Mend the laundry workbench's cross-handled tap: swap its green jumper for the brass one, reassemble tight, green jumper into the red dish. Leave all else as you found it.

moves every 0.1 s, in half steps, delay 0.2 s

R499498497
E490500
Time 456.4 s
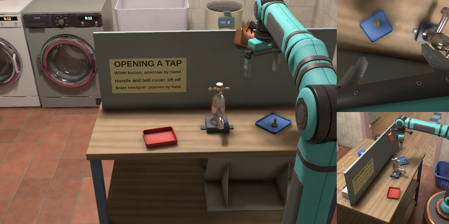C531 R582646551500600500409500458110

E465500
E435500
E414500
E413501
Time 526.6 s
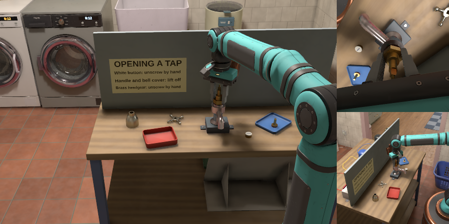C531 R544670546500600500411500545033

R500494500500358500500
R500494500500358500500
R500494500500358500500
R498494499500358500500
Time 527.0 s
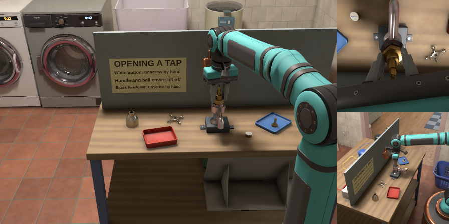C531 R544670546500600500407500464033

R498494499500358500500
R499494498500358500500
R499492498500358500500
R498492499500358500500
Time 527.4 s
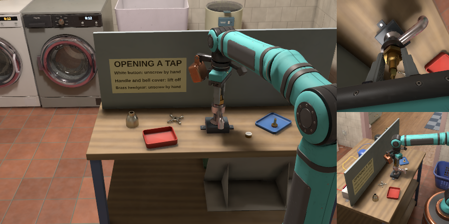C531 R545670546500600500464500407033

R498492498500358500500
R498492498500358500500
R499492497500358500500
R499492497500360500500
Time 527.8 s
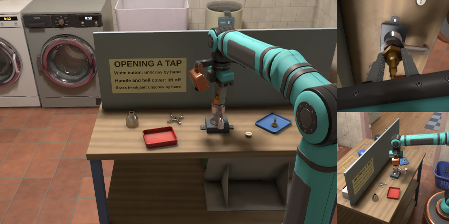C531 R545670547500600500545500411033

R499492499500360500500
R498490497500378500500
R498490496500408500500
R499490496500442500500
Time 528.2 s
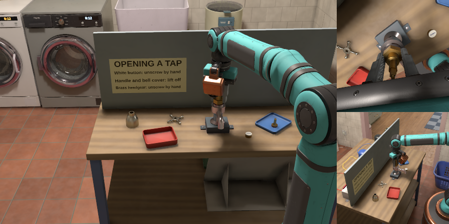C531 R544670547500600500596500472033

R500492496500470500500
hold
hold
hold
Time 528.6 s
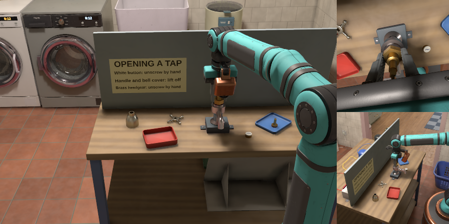C531 R544670547500600500600500506033

hold
R500498498500500500500
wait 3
R500498498500500500525
hold
hold
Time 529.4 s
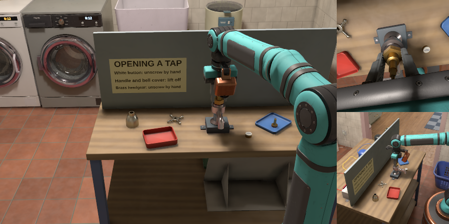C531 R544670547500600500600500507033

hold
R500496498500506500500
R500494496500522500500
R500492496500546500500
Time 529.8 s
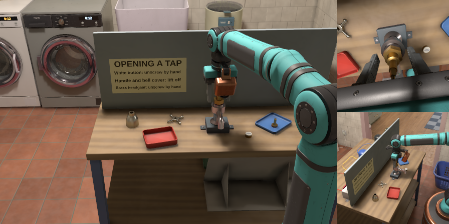C531 R544670547500600500600500507058

R500494496500582500500
R500496498500610500500
R500498498500630500500
R499498498500638500500
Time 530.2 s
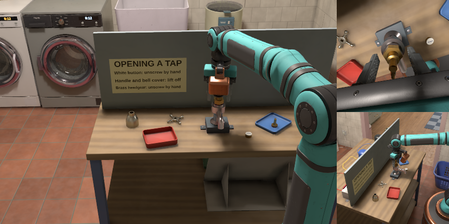C531 R544669546500600500597500475058

R501498497500642500500
R501498499501642501500
R501498498502642501500
R501498498502640501500
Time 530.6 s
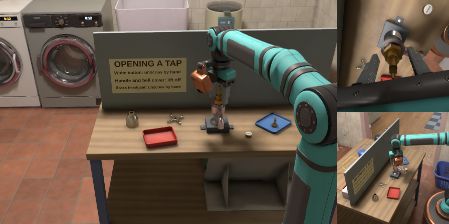C531 R544669546500600500549499413058

R500500498500640500500
R500500498500642500500
R500500498500642500500
R501498497500642500500
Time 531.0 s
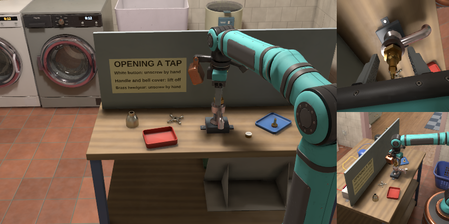C531 R544670547500600500470500405058

R500498497500642500500
R501498499500642500500
R501498498501642498500
R501498498501642498500
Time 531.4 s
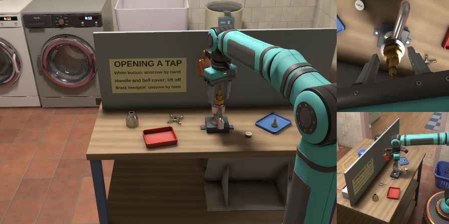C531 R544670546500600500409500459058

R500498498500642500500
R500498498500640500500
R499498498500640500500
R499498498500642500500
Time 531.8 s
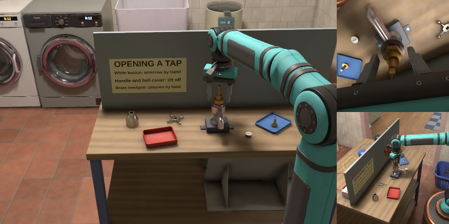C531 R544670547500600500408500540058

R500500497500642500500
R501500498500642500500
R501498498500640500500
R500498498500626500500
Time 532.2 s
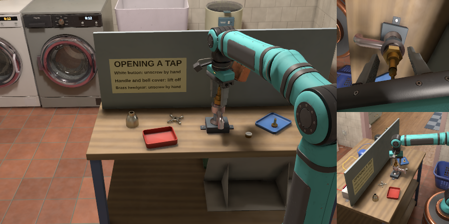C531 R544670546499600500467500595058

R500498498500598500500
R500498498500566500500
hold
R499498498500514500500
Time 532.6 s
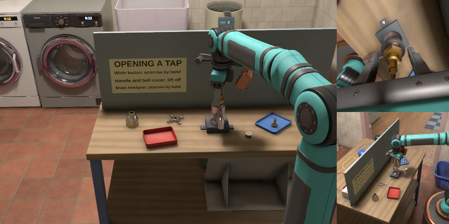C531 R544670546500600500535500594058

hold
R502498499500500500467
hold
R502498499500500500500
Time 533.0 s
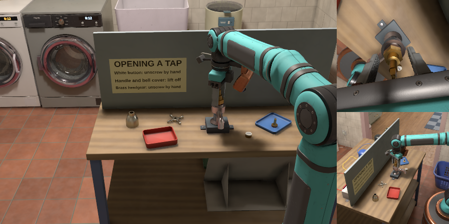C531 R544670546500600500544500590058

hold
R501498497500494500500
R501498497500480500500
R501498497500456500500
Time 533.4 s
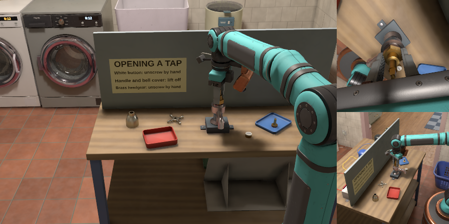C531 R544670547500600500544500590033

R501496497500420500500
R501496497500390500500
R500496498500370500500
R500496498500362500500
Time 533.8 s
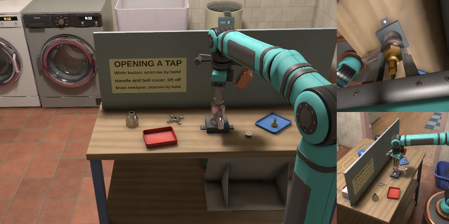C531 R544670547500600500515500599033

R500496498500360500500
R501496498500358500500
R501494498500358500500
R501494499501358499500
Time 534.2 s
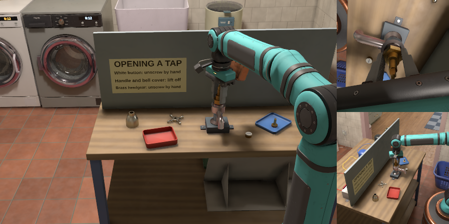C531 R544670546500600500440500580033

R500494500502358499500
R500494500500358500500
R500494500500358500500
R500494500502358500500
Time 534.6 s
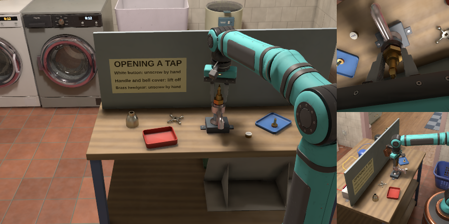C531 R544670546500600500400500509033

R500494500502358500500
R498494499500358500500
R498492499500358500500
R499492498501358502500
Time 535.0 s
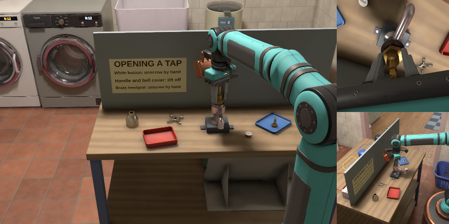C531 R544670546500600500427500432033

R499492498501358502500
R499492498500360500500
R500492498500360500500
R498492498500358500500
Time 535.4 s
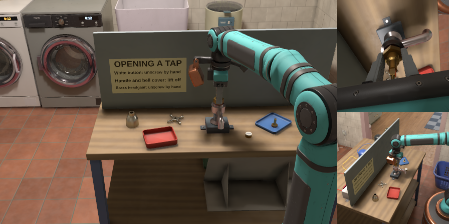C531 R544670546500600500490500400033

R499490497500358500500
R499490497500358500500
R499490499500360500500
R499490498500372500500
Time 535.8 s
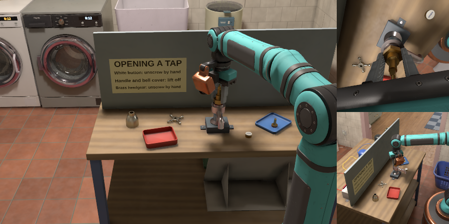C531 R544670547500600500574500433033

R499490498500400500500
R500490498500434500500
R500490498500466500500
hold
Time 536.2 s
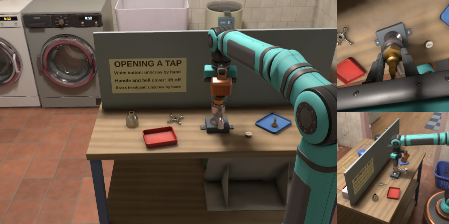C531 R544670547500600500600500496033

hold
hold
hold
R500498498
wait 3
R500498498500500500525
hold
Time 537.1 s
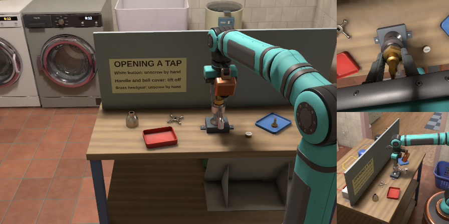C531 R544670547500600500600500506033

hold
hold
R500498498500504500500
R500494498500516500500
R500492498500536500500
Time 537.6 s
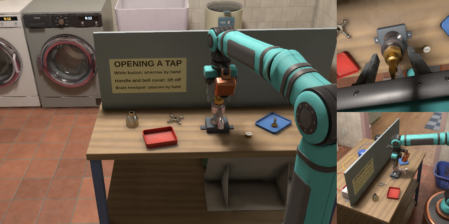C531 R544670547500600500600500506058

R500492498500572500500
R500494498500606500500
R500498498500628500500
R501498497500638500500
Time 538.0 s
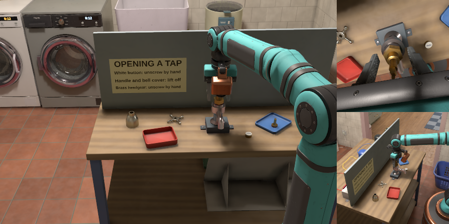C531 R544669547500600500599500487058

R501498497501640502500
R500498497501642502500
R500498497502642501500
R501500498500642500500
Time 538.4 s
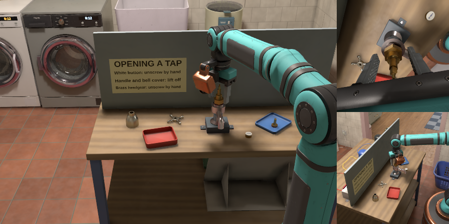C531 R544669547500600500562500421058

R500500498500642500500
R500500498500642500500
R502498498500642500500
R501498497500642500500
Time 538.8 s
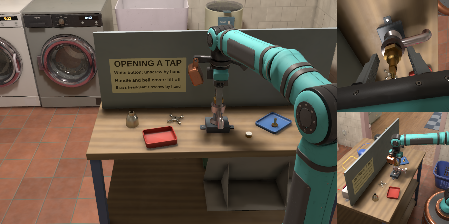C531 R544669547500600500483500401058

R501498497500642500500
R500498497501642499500
R499498497501642498500
R501498498502640501500
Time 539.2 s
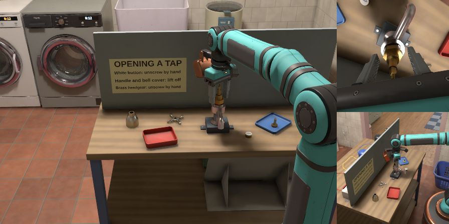C531 R544669547500600499416500446058

R500498498502640500500
R500498498500642500500
R499500498500642500500
R499500498500642500500
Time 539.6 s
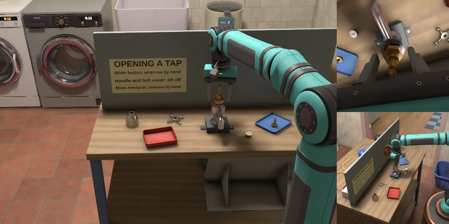C531 R544669547500600500403500526058

R502498499500642500500
R501498498500642500500
R501498498500640500500
R501498498500632500500
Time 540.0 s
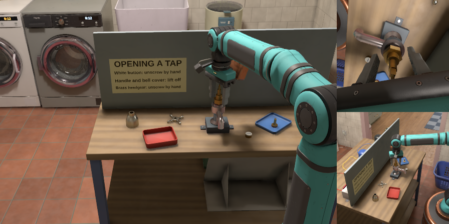C531 R544670546500600500454500589058

R500498498500604500500
R500498498500572500500
R499498498500540500500
hold
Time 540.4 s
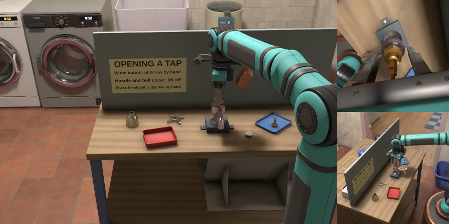C531 R544670546500600500529500596058

hold
R501498497500500500467
hold
hold
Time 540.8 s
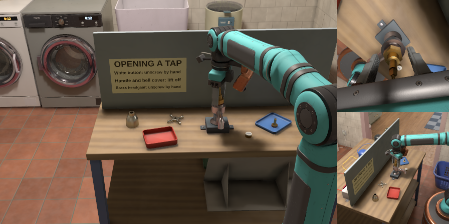C531 R544670546500600500545500589058

hold
hold
hold
R501498497500496500500
R501498497500484500500
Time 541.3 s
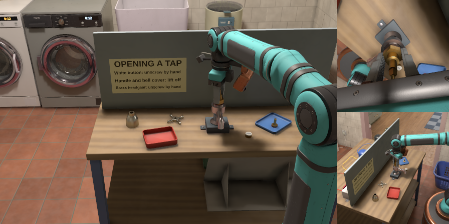C531 R544670547500600500545500589033

R501498497500464500500
R499498498500426500500
R499496498500394500500
R499496498500372500500
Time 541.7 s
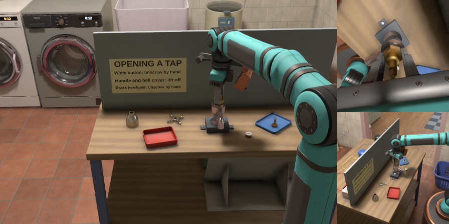C531 R544670547500600500533500594033

R500496498500364500500
R500496498500360500500
R501496498500358500500
R501496498500358500500
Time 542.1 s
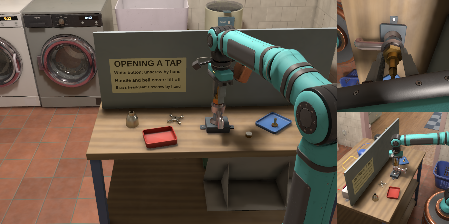C531 R544670547500600500461500592033

R501496498500358500500
R500496497501358502500
R499496498501358502500
R500496498500358502500
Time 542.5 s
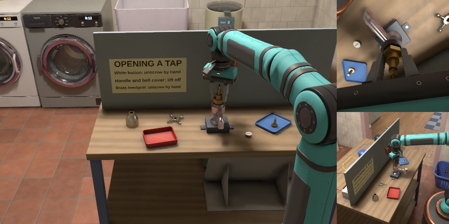C531 R544670547500600499406500533033

R500496498500358500500
R500494498502358500500
R501494498502358501500
R501494498500360500500
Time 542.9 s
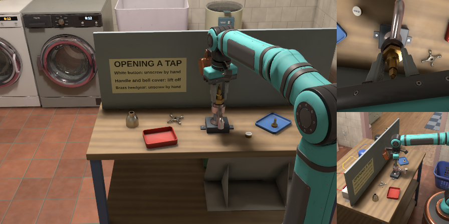C531 R544669546500600500412500452033

R500496500500360500500
R499496498500358500500
R499496498500358500500
R502496498500358500500
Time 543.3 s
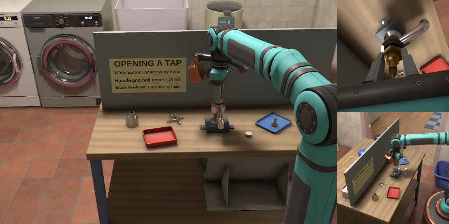C531 R544669547500600500475500403033

R500496498498358500500
R501496498498358499500
R501496498500358500500
R501496498500360500500
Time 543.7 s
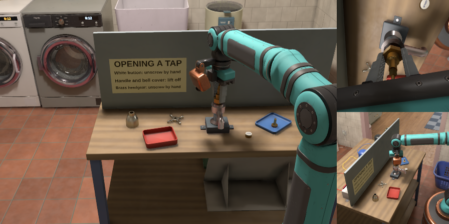C531 R544669547500600500546500411033

R500496497500368500500
R501496497500396500500
R499496498500428500500
R500496498500460500500
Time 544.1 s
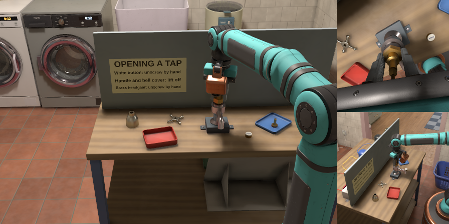C531 R544669547500600500598500482033

hold
hold
hold
hold
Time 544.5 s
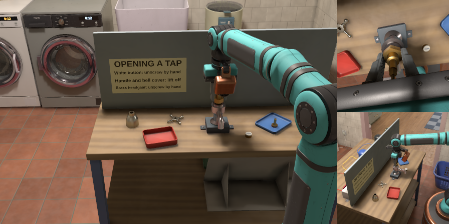C531 R544669547500600500600500506033

R502484498
R500466498
R498444496502504500500
R491432491502510500500
R481446483500516500500
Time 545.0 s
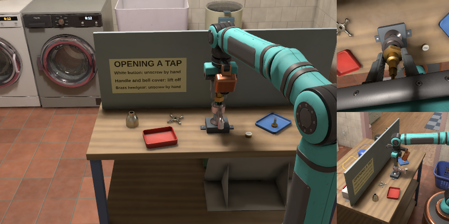C531 R544666546500600500600500506033

R467470475500518500500
R451510463500520500500
R439542455500520500500
R432570449500520500500
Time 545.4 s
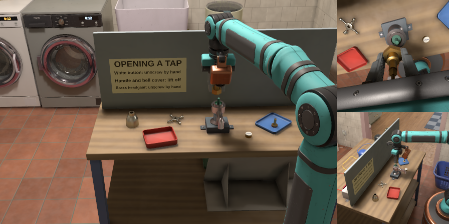C531 R540658544500600500600500497033

R432584449500518500500
R437594452500518502500
R444600455500518502500
R454606463500520502500
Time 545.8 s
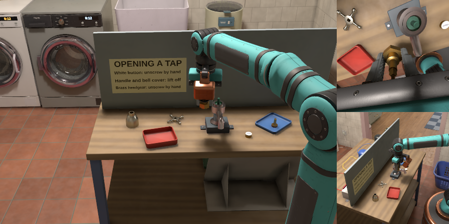C531 R531668537501600500599499487033

R464604470500518500500
R478590482498514500500
R489570488498510500500
R497546495
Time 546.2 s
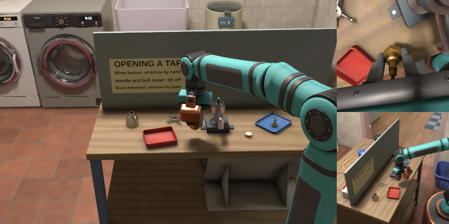C531 R521688530501600500597500475033

R501530498
R502514499
hold
hold
